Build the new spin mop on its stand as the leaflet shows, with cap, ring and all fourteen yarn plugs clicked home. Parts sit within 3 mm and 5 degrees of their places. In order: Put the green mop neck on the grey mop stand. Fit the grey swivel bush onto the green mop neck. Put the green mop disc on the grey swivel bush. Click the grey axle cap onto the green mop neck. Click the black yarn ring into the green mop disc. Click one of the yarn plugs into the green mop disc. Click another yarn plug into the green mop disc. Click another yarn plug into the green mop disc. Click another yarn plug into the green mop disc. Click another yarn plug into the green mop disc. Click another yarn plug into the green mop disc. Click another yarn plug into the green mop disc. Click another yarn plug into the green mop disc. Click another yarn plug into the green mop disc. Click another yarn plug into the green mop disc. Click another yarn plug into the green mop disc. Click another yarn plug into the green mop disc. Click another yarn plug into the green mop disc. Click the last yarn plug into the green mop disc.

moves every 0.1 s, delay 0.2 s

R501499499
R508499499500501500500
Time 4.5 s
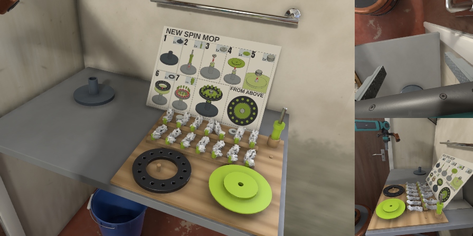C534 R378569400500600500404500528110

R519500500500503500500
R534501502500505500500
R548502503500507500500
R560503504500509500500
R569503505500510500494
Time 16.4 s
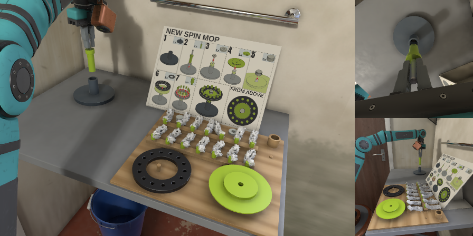C534 R427587481500600500558500582011

R500517500
R499518501
R499517500
R500514499
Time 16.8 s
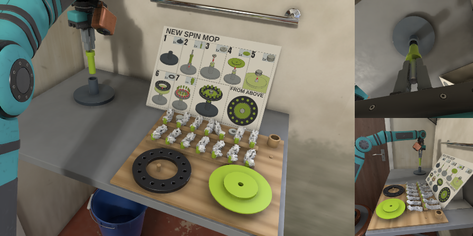C534 R427589481500600500558500582011

R500511499
R501510499
hold
hold
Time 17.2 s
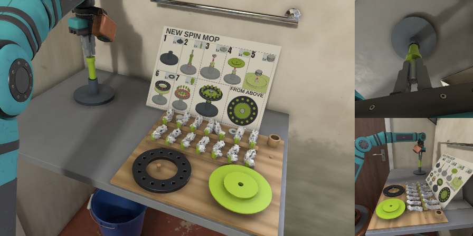C534 R427595481500600500558500582011

hold
hold
R501506498
R501514498
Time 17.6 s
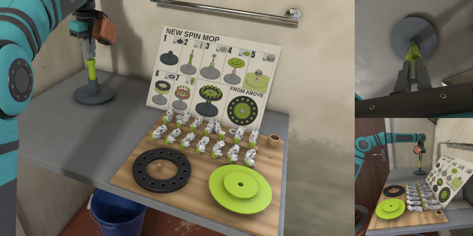C534 R427597481500600500558500582011

R501523499
R501528499
R501529499
R501526499
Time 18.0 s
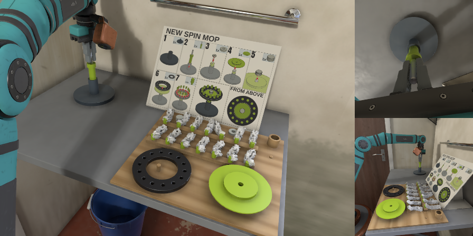C534 R427601481500600500558500582011

R501518498
R501509498501500500519
hold
hold
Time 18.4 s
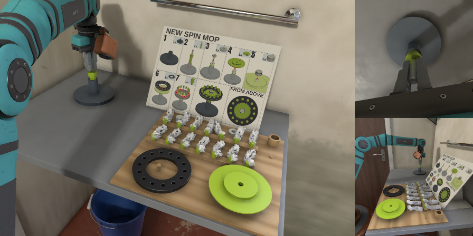C534 R427609481500600500558500582011

R500499499
R500497499
R500490499
R501479499
R503463498
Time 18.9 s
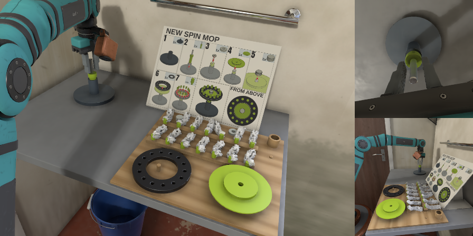C534 R427610481500600500558500582030

R508452496
R525458489500499500500
R545473481500498500500
R561490475500497500500
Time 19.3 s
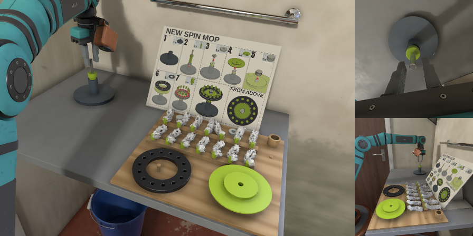C534 R428600481500600500558500582030

R570500472500497500500
R572506470500497500500
R572507470500497500500
R573508470500496500500
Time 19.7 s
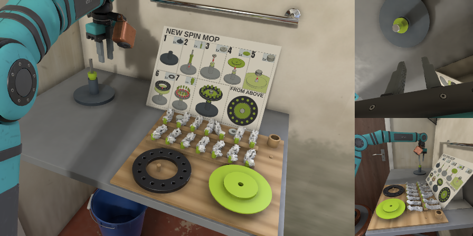C534 R445596474500600500555500583030

R573509470
R573509469500496499500
R573509470500497499500
R572509470500497499500
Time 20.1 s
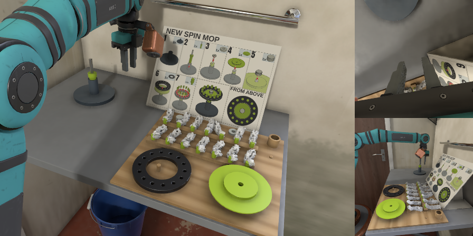C534 R466599465499600500552500585030

R572508470500497499503
R572508470500497499500
R573508470500497499500
R573509470500497499500
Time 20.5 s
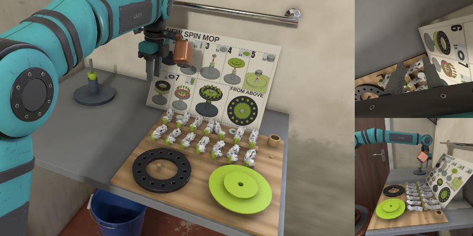C534 R488602456499600500549500587033

R572509470500496499505
R572509470
R572509470500496499500
R572509470
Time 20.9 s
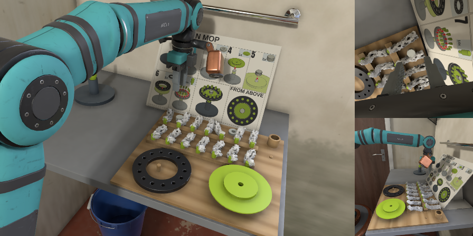C534 R510605447499600500546500589038

R572509470500497499500
R571509470500497499500
R570511471500497499500
R563520474499497500500
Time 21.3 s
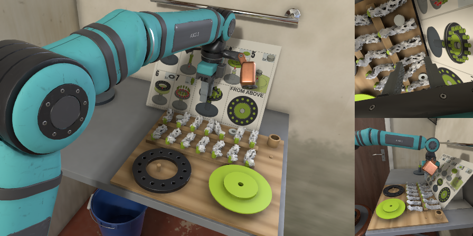C534 R532608438499600500543500590038

R553529478499497500500
R535532485
R519529491500499499500
R507519496
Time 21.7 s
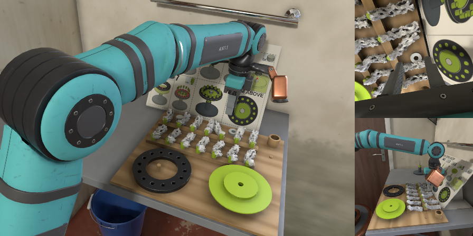C534 R551614431499600500540500592038

R502510498
hold
hold
hold
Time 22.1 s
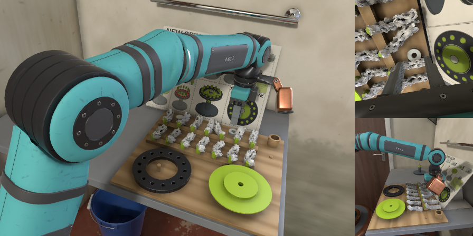C534 R554621429500600500539500592038

hold
hold
hold
R498498499
R497498500
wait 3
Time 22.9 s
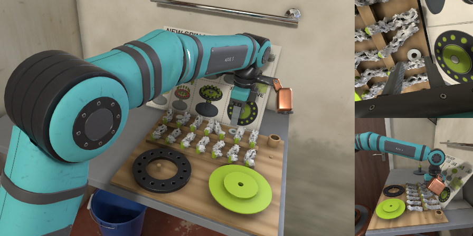C534 R554621429500600500540500592038

hold
R499506499
R499514499
R499523499
R499528500
R499528500
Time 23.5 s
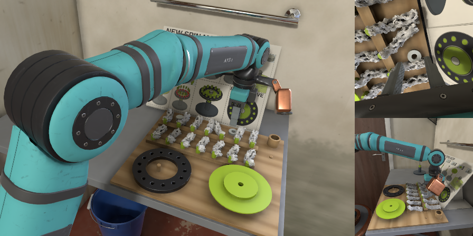C534 R554623429500600500540500592038

R499524499
R499516499
hold
hold
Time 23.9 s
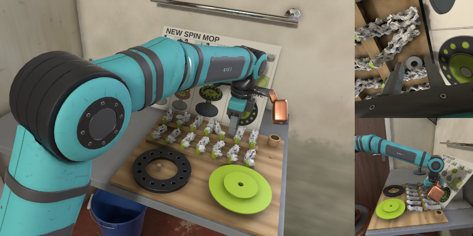C534 R554631429500600500540500592038

hold
hold
R499498500500500500462
hold
hold
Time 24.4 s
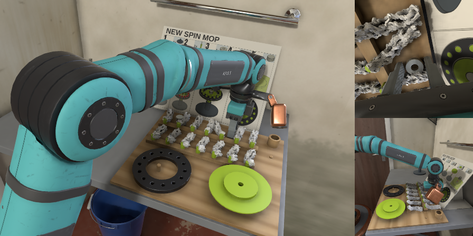C534 R554634429500600500540500592038

hold
R499494499
R499486499
R498472500
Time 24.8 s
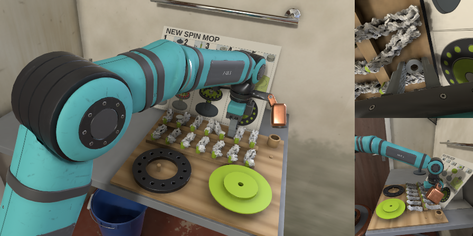C534 R554634429500600500540500592029

R496455501500501500500
R485447505500502500500
R469446511500503500500
R452454518500503500500
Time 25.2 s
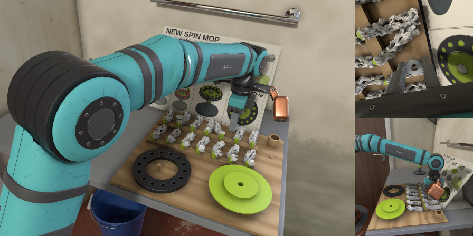C534 R553626430500600500540500592029

R440464523500503500500
R434470525500503500500
R431474526500503500500
R429475526500503500500
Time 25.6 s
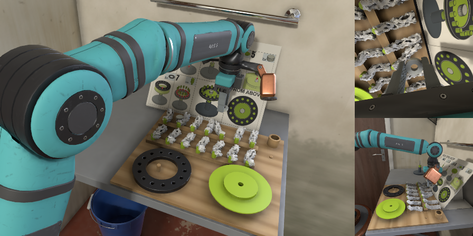C534 R540612435500600500543500590029

R429476527500503501500
R429476527500503501500
R430475527500503501500
R430476526
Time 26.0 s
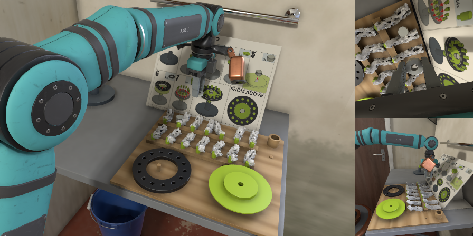C534 R520605443501600500546500589029

R430476527501503500500
R430476526
R429476527501503501500
R430476527500503501500
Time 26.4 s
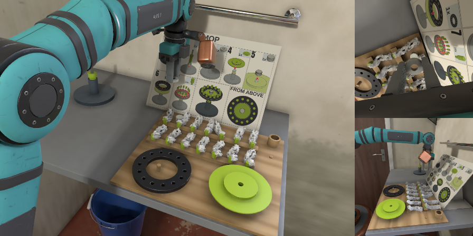C534 R499598452500600500549500587029

R430477527500503501500
R429478527500503501500
R429480526500503501500
R428482527
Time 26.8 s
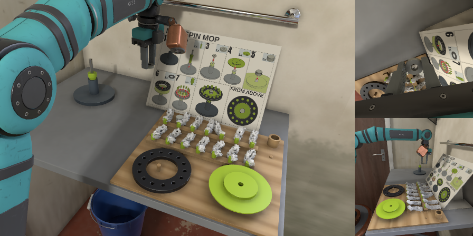C534 R478591461500600500551500586029

R428487527500503500500
R428491528500503500500
R428494527500503500500
R429497527500503501500
